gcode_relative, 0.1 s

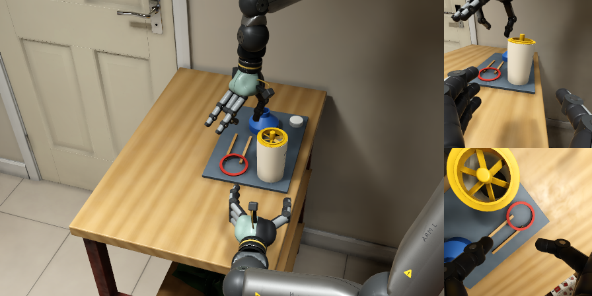R 572 -161 160, 3 19 -98, 56 81 17, 54, tips 0 -43 142, 23 103 129, 0 29 131, -23 102 130. L 468 53 106, 14 -99 -9, -99 -14 1, 103, tips 0 61 144, 23 -59 147, 0 -59 147, -23 -59 147. Base. Camera 280 896 1019, 24 -72 -66, -95 -31 -1

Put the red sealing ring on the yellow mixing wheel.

T1 G91 G1 X3.5 Y-0.7 Z-8.7 A-0.9 B-0.4 C5.8 S38.1
T1 M100 (thumb) 0.0 3.3 -3.3
T2 G91 G1 X0.1 Y0.3 Z-0.1 A0.0 B0.0 C0.0 S102.1
